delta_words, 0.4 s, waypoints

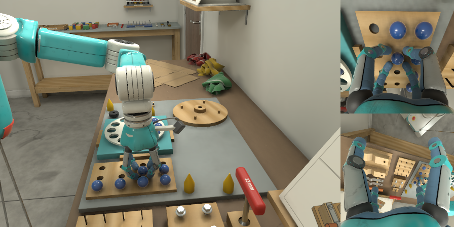R -270 104 202, 0 100 0, 40 0 92, 126, tips 0 -73 123, 72 0 123, 0 72 123, -72 0 123. L -73 390 490, 0 100 0, 78 0 -63, 32, tips 0 23 123, 23 0 123, 0 -23 123, -23 0 123. Base. Camera 425, -1 45 89, 100 2 0

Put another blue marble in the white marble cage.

R right 0 L right 0 close 25t500491498i492500498m500508498r508500498 B500500500
